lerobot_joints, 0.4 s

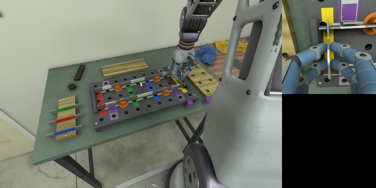R joints 23 20 120 0 40 -112, 715 -180 45, 1 0 -100, 3 100 0, 2, tips 18 -9 146, 18 9 146, -18 9 146, -18 -8 147. Torso joints 373. Camera 300 163 461, 64 -23 -73, -34 -94 0
{"j1.pos": 23.3, "j2.pos": 19.7, "j3.pos": 119.8, "j4.pos": -0.1, "j5.pos": 40.2, "j6.pos": -111.6, "grip.pos": 1, "thumb_x.pos": 18.2, "thumb_y.pos": -8.8, "thumb_z.pos": 145.6, "index_x.pos": 18.4, "index_y.pos": 8.8, "index_z.pos": 146.3, "middle_x.pos": -18.4, "middle_y.pos": 9.4, "middle_z.pos": 146.5, "ring_x.pos": -18.4, "ring_y.pos": -8.2, "ring_z.pos": 146.7, "t1.pos": 372.7}

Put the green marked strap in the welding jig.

{"j1.pos": 23.3, "j2.pos": 19.4, "j3.pos": 119.8, "j4.pos": -0.1, "j5.pos": 40.4, "j6.pos": -111.6, "grip.pos": 12, "thumb_x.pos": 18.2, "thumb_y.pos": -15.7, "thumb_z.pos": 147.2, "index_x.pos": 18.4, "index_y.pos": 14.7, "index_z.pos": 146.7, "middle_x.pos": -18.4, "middle_y.pos": 15.4, "middle_z.pos": 147.0, "ring_x.pos": -18.4, "ring_y.pos": -15.2, "ring_z.pos": 146.9, "t1.pos": 372.7}
